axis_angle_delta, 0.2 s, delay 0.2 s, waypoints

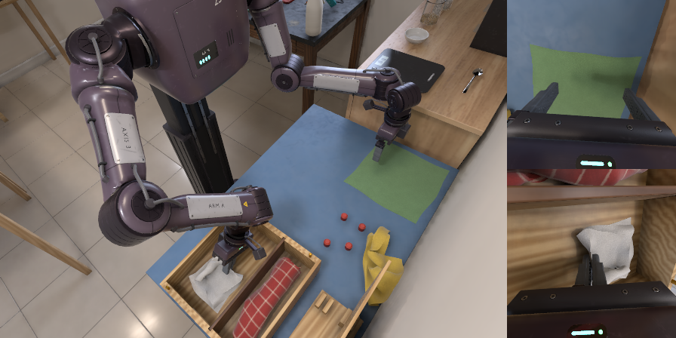R 333 -287 31, 0 -47 -89, 0 -89 47, 3. L 486 321 96, -1 2 -100, -1 100 2, 108. Base. Camera 648 -397 901, -45 39 -80, 75 65 -10

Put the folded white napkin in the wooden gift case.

right position: 0.1 -0.2 0.0; rotation: 0.96 0.28 0.05 0.6; gripper: 0.0
left position: 0.0 0.0 0.0; rotation: 0.30 0.14 -0.95 0.3
base: 0.0 -0.1 0.0
